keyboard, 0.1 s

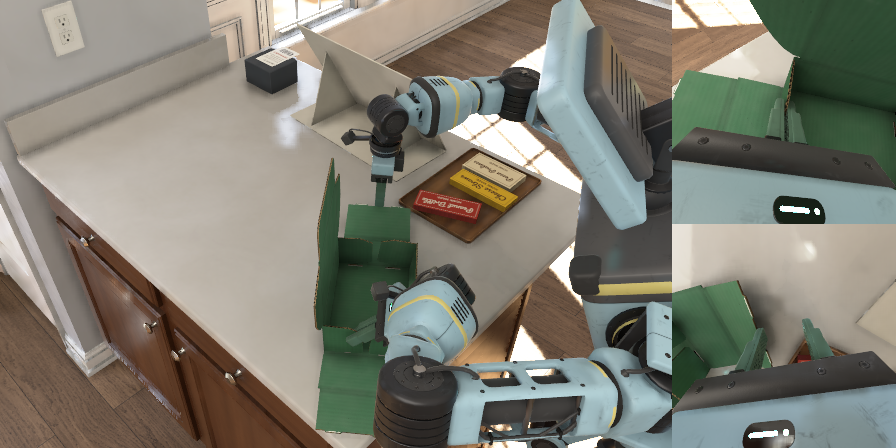R 99 917 1140, -3 100 -1, 12 1 99, 50. L 29 918 725, -73 68 9, 12 0 99, 2. Base. Camera 969, 0 66 75, 100 0 0

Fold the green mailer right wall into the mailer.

R> a1 r2 s7 k4 j1 z2 L> x2
